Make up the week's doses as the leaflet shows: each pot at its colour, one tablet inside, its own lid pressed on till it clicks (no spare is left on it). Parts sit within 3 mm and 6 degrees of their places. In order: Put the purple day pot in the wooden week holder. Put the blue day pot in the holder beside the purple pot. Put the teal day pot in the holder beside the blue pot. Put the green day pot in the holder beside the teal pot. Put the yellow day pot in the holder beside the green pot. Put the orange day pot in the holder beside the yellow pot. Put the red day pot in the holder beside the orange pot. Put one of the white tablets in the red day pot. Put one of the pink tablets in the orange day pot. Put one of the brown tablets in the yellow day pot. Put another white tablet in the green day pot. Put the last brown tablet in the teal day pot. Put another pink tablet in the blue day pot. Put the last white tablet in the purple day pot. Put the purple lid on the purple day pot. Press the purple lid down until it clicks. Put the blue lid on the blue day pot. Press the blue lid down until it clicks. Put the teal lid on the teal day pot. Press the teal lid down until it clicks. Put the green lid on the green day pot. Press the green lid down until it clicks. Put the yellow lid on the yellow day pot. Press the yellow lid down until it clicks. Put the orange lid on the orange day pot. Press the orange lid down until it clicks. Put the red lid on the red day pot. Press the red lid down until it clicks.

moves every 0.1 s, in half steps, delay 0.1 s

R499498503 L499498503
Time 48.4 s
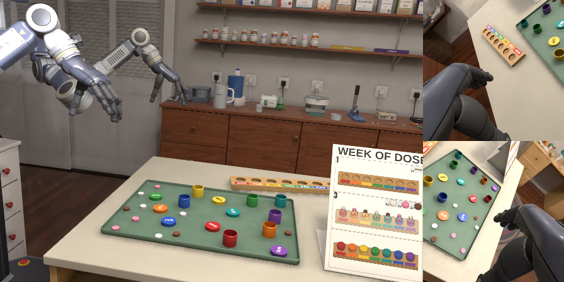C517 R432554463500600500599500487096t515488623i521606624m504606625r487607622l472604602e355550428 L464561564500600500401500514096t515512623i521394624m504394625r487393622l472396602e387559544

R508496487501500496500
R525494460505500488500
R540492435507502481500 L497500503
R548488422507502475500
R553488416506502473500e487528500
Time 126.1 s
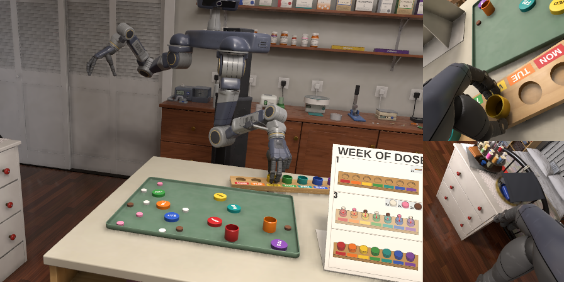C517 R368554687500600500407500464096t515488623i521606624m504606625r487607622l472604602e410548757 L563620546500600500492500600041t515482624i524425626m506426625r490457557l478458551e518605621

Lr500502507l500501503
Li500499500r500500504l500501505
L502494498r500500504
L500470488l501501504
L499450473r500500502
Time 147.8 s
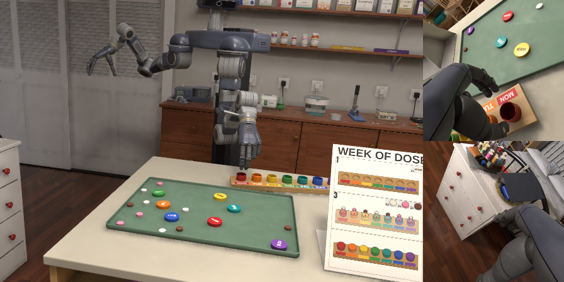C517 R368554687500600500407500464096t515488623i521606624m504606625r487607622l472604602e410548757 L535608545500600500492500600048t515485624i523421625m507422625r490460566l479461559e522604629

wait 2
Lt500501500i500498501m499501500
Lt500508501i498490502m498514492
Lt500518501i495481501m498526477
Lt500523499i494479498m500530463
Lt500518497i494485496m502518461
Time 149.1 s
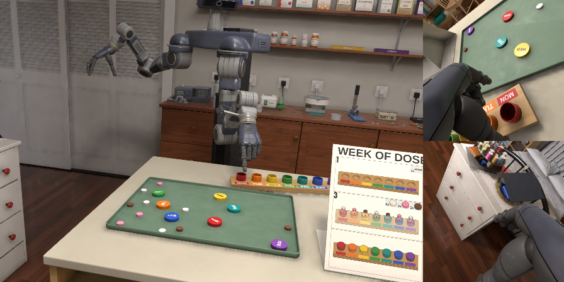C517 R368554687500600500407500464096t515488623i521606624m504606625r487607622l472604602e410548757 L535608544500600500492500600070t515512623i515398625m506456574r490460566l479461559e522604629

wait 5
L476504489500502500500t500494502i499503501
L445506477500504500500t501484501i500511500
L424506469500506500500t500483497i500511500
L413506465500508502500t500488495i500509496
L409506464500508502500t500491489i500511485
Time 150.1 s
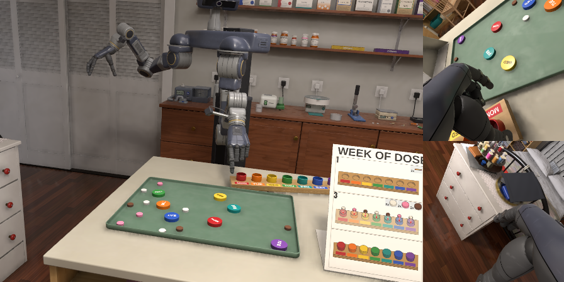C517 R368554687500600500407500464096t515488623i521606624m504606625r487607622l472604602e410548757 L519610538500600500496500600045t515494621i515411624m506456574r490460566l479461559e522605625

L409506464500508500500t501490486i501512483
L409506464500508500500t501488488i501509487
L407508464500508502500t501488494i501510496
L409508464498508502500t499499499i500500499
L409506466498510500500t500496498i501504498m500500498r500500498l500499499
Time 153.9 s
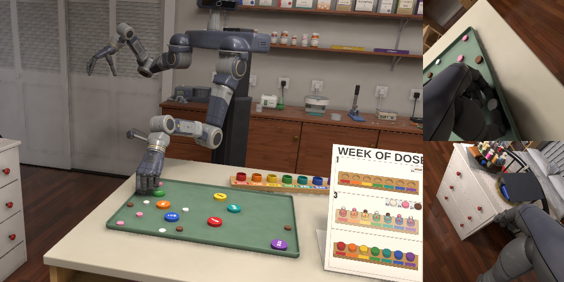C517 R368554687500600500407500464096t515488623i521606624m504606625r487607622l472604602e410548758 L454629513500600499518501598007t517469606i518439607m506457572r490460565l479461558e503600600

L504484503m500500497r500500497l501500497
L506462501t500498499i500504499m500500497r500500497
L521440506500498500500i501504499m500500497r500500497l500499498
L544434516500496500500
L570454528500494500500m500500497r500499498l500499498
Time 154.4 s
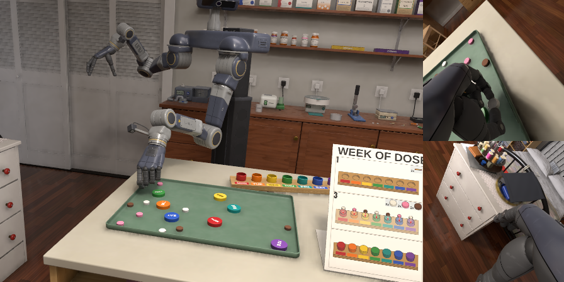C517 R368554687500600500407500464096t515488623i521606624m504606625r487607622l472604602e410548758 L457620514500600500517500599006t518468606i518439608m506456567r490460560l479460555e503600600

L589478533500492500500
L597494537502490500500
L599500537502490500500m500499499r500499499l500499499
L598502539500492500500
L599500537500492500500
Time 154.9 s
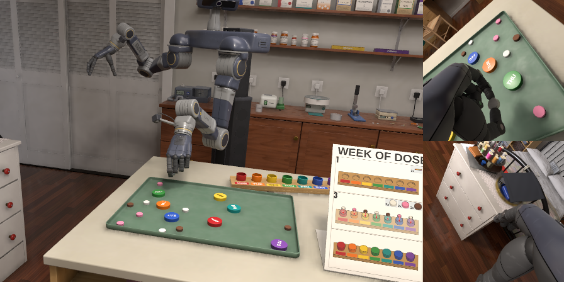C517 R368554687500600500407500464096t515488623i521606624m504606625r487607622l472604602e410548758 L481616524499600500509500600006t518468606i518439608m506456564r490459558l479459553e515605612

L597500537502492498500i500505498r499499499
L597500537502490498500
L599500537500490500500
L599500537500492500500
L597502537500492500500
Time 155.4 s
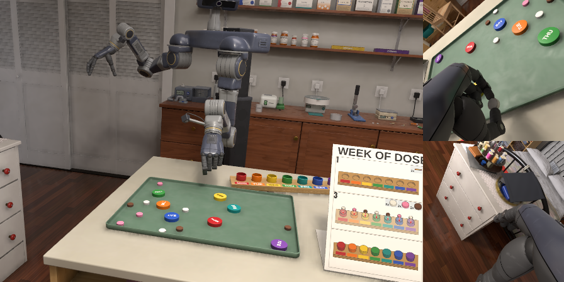C517 R368554687500600500407500464096t515488623i521606624m504606625r487607622l472604602e410548758 L508616534500600499500501600006t518468606i518439608m506456564r490458557l478459552e523605626

L597502537500492500500
L595504536500492500500
L587508533502492498500
L565516525502492498500
L540520516
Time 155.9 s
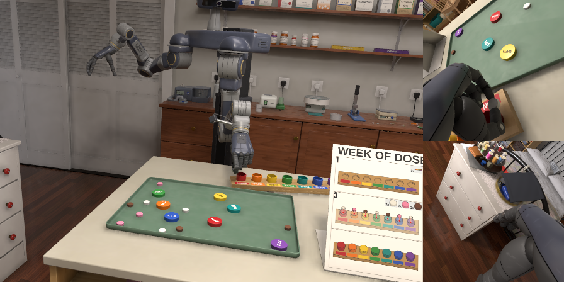C517 R368554687500600500407500464096t515488623i521606624m504606625r487607622l472604602e410548757 L532617543500600500493500600006t518468606i518439608m506456564r490458557l478459552e525603637

L521514508500498500500
hold
hold
hold
Lt500499500i500502499
Lt500501500i500501500
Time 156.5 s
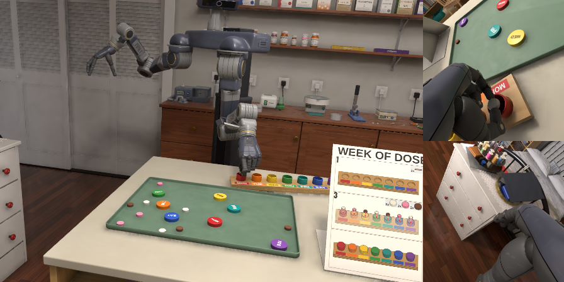C517 R368554687500600500407500464096t515488623i521606624m504606625r487607622l472604602e410548757 L536619545500600500491500600006t518468606i518439608m506456564r490458557l478459552e525602639

Lt500502500i500499500
Lt500503501i500497500
Lt500504501i500496500
Lt499505500i499494500m500501502r500500502l500500502
Lm500501506r500500503l500500503
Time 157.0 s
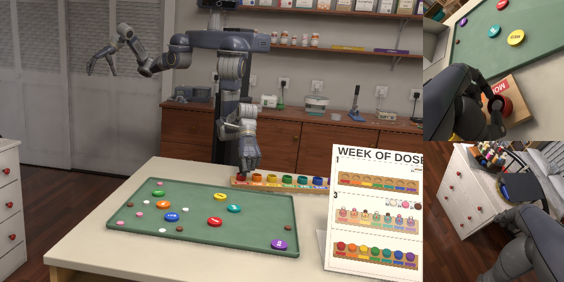C517 R368554687500600500407500464096t515488623i521606624m504606625r487607622l472604602e410548757 L536619545500600500491500600012t518473607i518435608m506456564r490458558l478459552e525602639

Lm500500506r500500504l501502505
Lm500500506r500500503l501502504
Lm500500504
L494492499500504500500m500500503r500500502l500500502
L478478496500512500500r500500502l500500502
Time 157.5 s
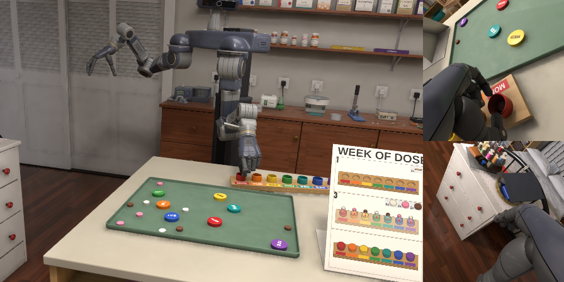C517 R368554687500600500407500464096t515488623i521606624m504606625r487607622l472604602e410548757 L536619545500600500492500600016t517475607i517431608m506457573r490458563l479461558e525602639

L463474491500522502500
L451484489500530502500r500501501
L445494488500536500500r500501501
L443498489500538500500
L443498489500536500500r500501501
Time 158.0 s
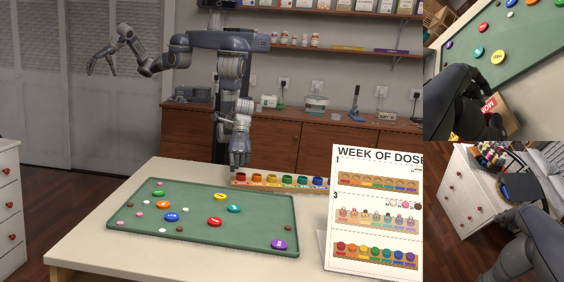C517 R368554687500600500407500464096t515488623i521606624m504606625r487607622l472604602e410548757 L523615542500600500517500598017t517475607i517431608m506456574r490459565l478461560e524604632

L443498489500536500500
L443500487500536502500
L443500487500536502500
L443500487500536500500
L443498487500536500500
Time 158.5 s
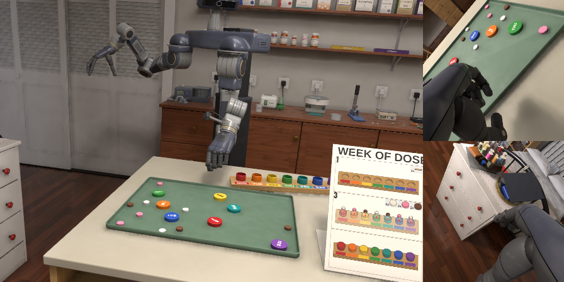C517 R368554687500600500407500464096t515488623i521606624m504606625r487607622l472604602e410548757 L507615539500600500550500587017t517475607i517431608m506456574r490460566l478461560e521605623

L443498489500536502500
L443500489500538502500
L443500487500538500500
L443498489500536500500
L443498489500536500500
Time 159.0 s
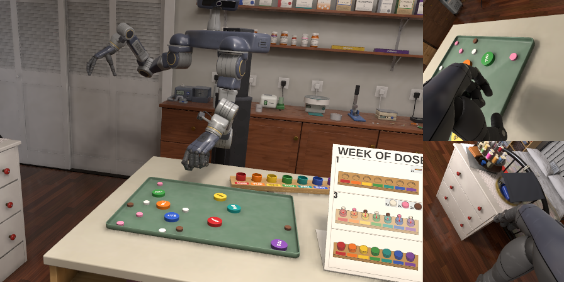C517 R368554687500600500407500464096t515488623i521606624m504606625r487607622l472604602e410548758 L491615535500600500577500564017t517475607i517431608m506456574r490460566l478461560e516605612

L443500489500536500500
L443500487500536502500
L443500487500536502500
L445504488500536500500
L445510490500536500500
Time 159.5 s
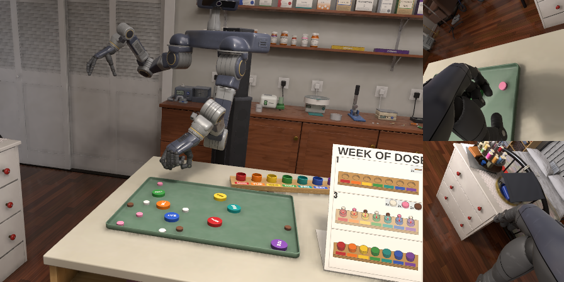C517 R368554687500600500407500464096t515488623i521606624m504606625r487607622l472604602e410548758 L474615532500600500594500534017t517475607i517431608m506456574r490460566l478461560e509602601

L453522491500534502500
L465534493500530502500
L480530496498520502500
L494514499
L502502500500502500500
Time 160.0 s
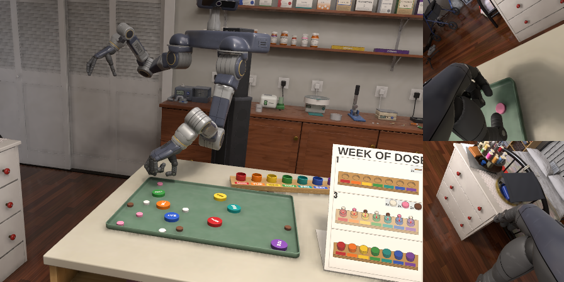C517 R368554687500600500407500464096t515488623i521606624m504606625r487607622l472604602e410548758 L464622530500600500600500509017t517475607i517431608m506456574r490460566l478461560e507600597

hold
hold
L501518496
L500534492
L501536492
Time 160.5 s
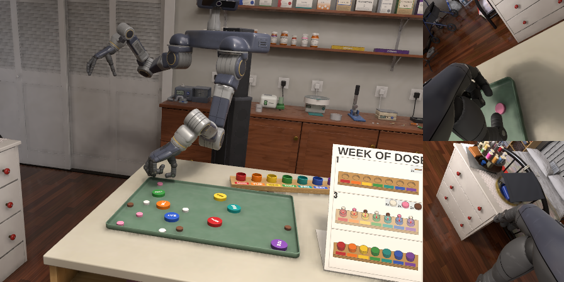C517 R368554687500600500407500464096t515488623i521606624m504606625r487607622l472604602e410548758 L464624530500600500600500508017t517475607i517431608m506456574r490460566l478461560e507600597

L503526496
L502514500
hold
hold
hold
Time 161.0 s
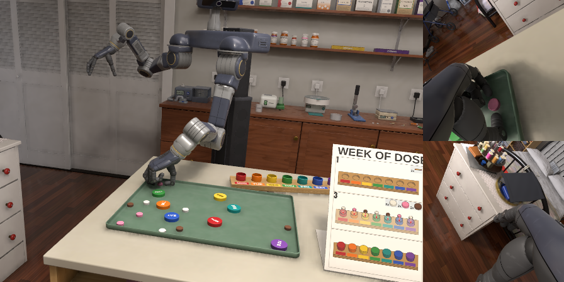C517 R368554687500600500407500464096t515488623i521606624m504606625r487607622l472604602e410548758 L464629529500600500600500509016t517475607i517431607m506456574r490460566l478461560e508601598

Lt501496500i501504501
Lt501495500
Li501505500
Lt500497500i500505500
Li500505500
Lt500498500i500505501
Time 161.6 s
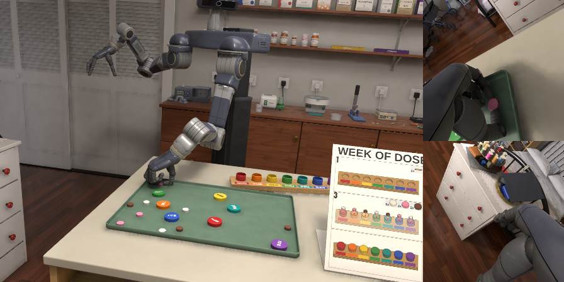C517 R368554687500600500407500464096t515488623i521606624m504606625r487607622l472604602e410548758 L464629529500600500600500509008t517470607i518438608m506456574r490460566l478461560e508601598

Lt500501499i500501499
Lt500498498i500502498m500500497r500500497l501500498
L502498500
L502478500t501496499i501504499m500500497r500500497l501500497
L506456501500498500500m500500497r500500497
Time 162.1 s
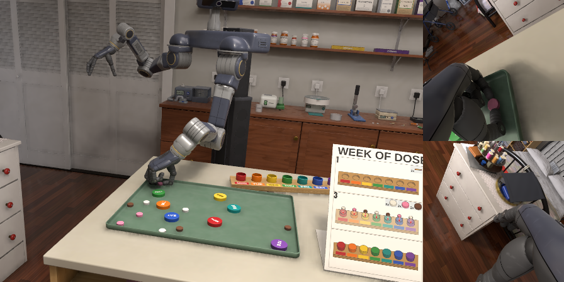C517 R368554687500600500407500464096t515488623i521606624m504606625r487607622l472604602e410548758 L464627529500600500600500508006t518469606i518439607m506456571r490460563l479461557e507600597

L520442504500490500500t500497499m500500497l500500498
L537442507500482500500m500500497r500500497l500500498
L555460510500472500500m500500497l500499498
L567478513500466500500
L571492513502464500500m500499498r500499498l500499498
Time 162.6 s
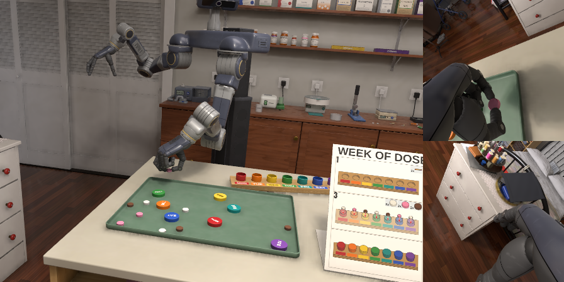C517 R368554687500600500407500464096t515488623i521606624m504606625r487607622l472604602e410548758 L475616531500600500596500528006t518468606i518439608m507456566r490460559l479460554e510602600

L571498513502464500500
L571500513500462500500
L571500513500462500500m500500499r500498499l500499499
L573500514500464500500
L573500514500464500500
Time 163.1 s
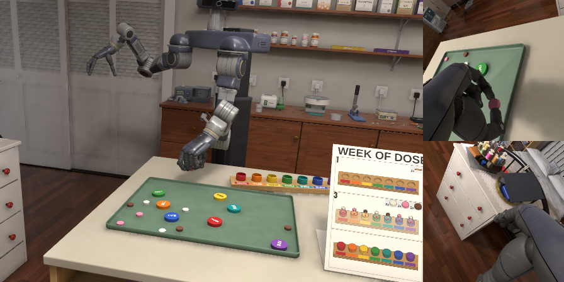C517 R368554687500600500407500464096t515488623i521606624m504606625r487607622l472604602e410548758 L494615535500600500580500560006t518468606i518439608m507455564r490458557l478459552e516605612

L570500515500464500500
L570500515500464500500
L573500514500464500500
L573500514502462498500
L571502513502462498500
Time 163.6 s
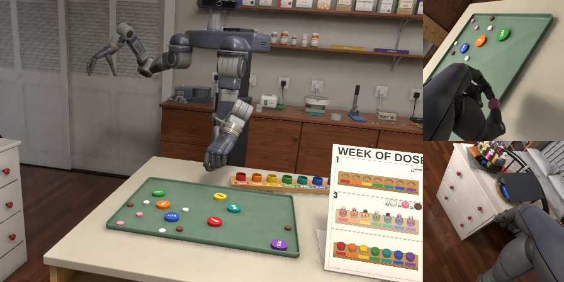C517 R368554687500600500407500464096t515488623i521606624m504606625r487607622l472604602e410548758 L514615539500600500555500584006t518468606i518439608m507455564r490457557l478458552e520605622

L571502513500464500500
L571500513500464500500
L573500514500464500500
L572500516500464500500
L571500513500462500500
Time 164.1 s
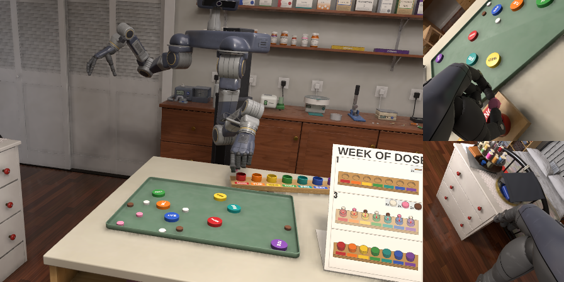C517 R368554687500600500407500464096t515488623i521606624m504606625r487607622l472604602e410548757 L533615542499600500523500597006t518468606i518439608m507455564r490457557l478458552e521605628

L573504514500462498500
L569508513500464498500
L557514511500472500500
L541520508500480500500
L523514506500488500500
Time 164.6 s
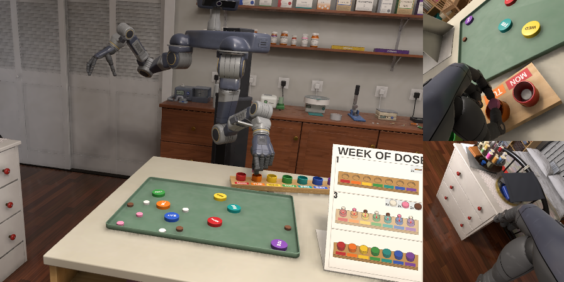C517 R368554687500600500407500464096t515488623i521606624m504606625r487607622l472604602e410548757 L549618545499600500493500600006t518468606i518439608m507455564r490457557l478458552e521604632

hold
L502500500
hold
Lt500499499
Lt500499500i500501500
Lt500501500i500499500
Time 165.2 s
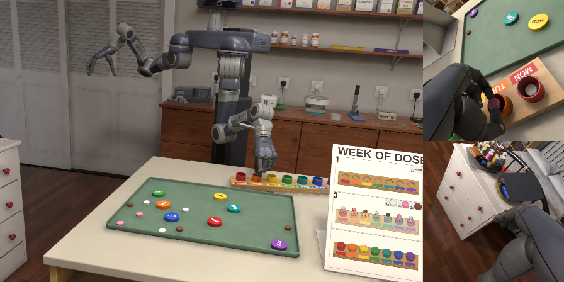C517 R368554687500600500407500464096t515488623i521606624m504606625r487607622l472604602e410548757 L550619546500600500491500600006t518468606i518439608m507455564r490457557l478458552e521604632

Lt500502500i500498500
Lt500504501i500497499
Lt500505501i500496500
Lt499505500i499494500m500501504r500500503l500501501
Lm500500506r500500504l501503503
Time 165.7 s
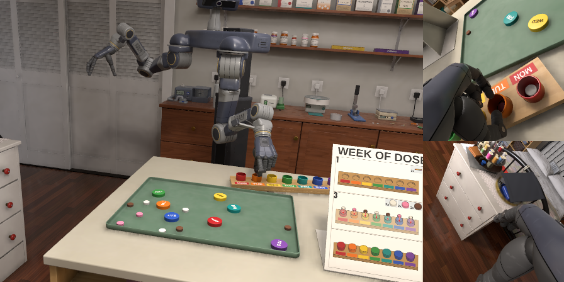C517 R368554687500600500407500464096t515488623i521606624m504606625r487607622l472604602e410548757 L550619546500600500491500600014t518474607i518434608m507455564r490457557l478458552e521604632

Lt499501499m500500506r500500504l500501503
Lm500500505r500502505l500500502
L498498498m500501504l500500502
L482486488500502500500r500502503
L460474476r500500502l500500502
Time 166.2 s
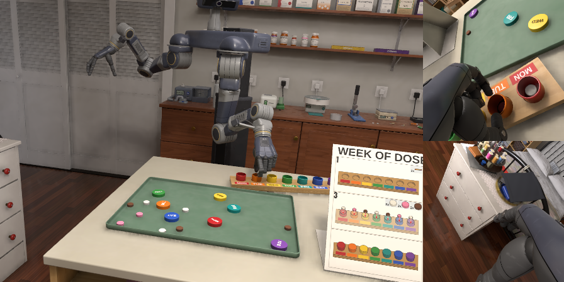C517 R368554687500600500407500464096t515488623i521606624m504606625r487607622l472604602e410548757 L549619545500600500492500600017t517476606i517431608m507457573r490459564l478460556e521604631

L434480461500504500500r500500501
L416492449500506500500l501500502
L408498446500508500500
L407498446500508500500
L408500446500506500500l500500501
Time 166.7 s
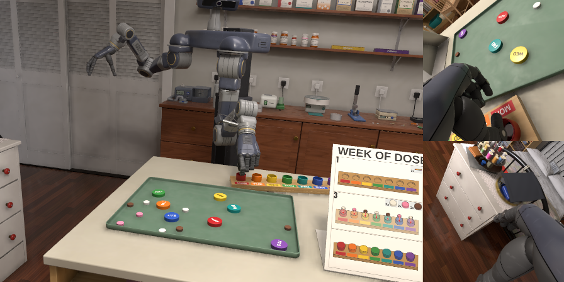C517 R368554687500600500407500464096t515488623i521606624m504606625r487607622l472604602e410548757 L528615533500600500497500600017t517476606i517431608m507457574r490460566l479461559e520605622

L408500446500506500500
L408498446500508502500
L408498448498508502500
L408500448498508500500
L408500446500506500500
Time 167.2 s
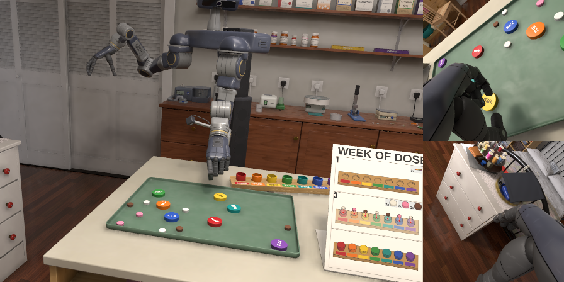C517 R368554687500600500407500464096t515488623i521606624m504606625r487607622l472604602e410548758 L502615518500600500504500600017t517476606i517431608m507457574r490460566l479461559e513604608

L408498446500506500500
L408498448498508502500
L408500448498508502500
L408500446500506500500
L408498446500506500500
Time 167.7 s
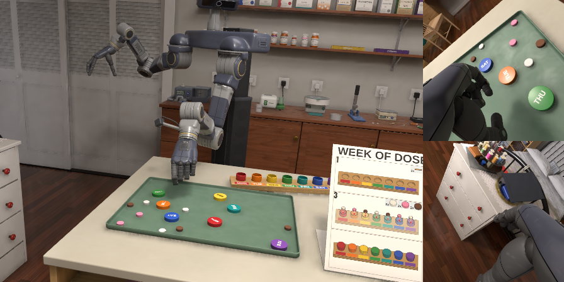C517 R368554687500600500407500464096t515488623i521606624m504606625r487607622l472604602e410548758 L476615503500600500510500599017t517476606i517431608m507457574r490460566l479461559e501597593

L408500446498508502500
L410506448498508502500
L416514451500506502500
L440528464500504502500
L463536479498504502500
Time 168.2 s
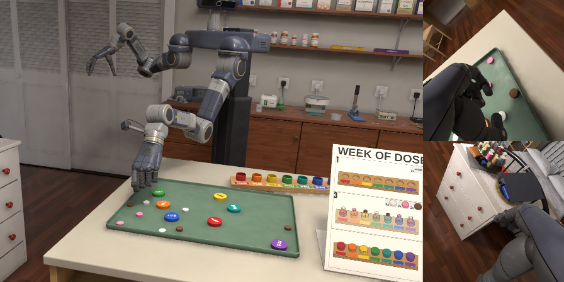C517 R368554687500600500407500464096t515488623i521606624m504606625r487607622l472604602e410548758 L452618489500600501516499599017t517476606i517431608m507457574r490460566l479461559e491587581

L485526491
hold
hold
L502500500500500500500
L502500500
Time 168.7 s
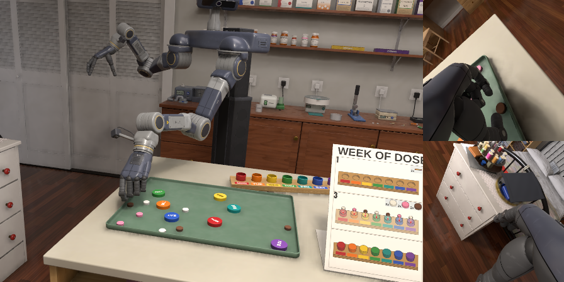C517 R368554687500600500407500464096t515488623i521606624m504606625r487607622l472604602e410548758 L449622487500600500518500598017t517476606i517431608m507457574r490460566l479461559e491586580

L502502500
L504518501
L504532499
L504532499
L504524499
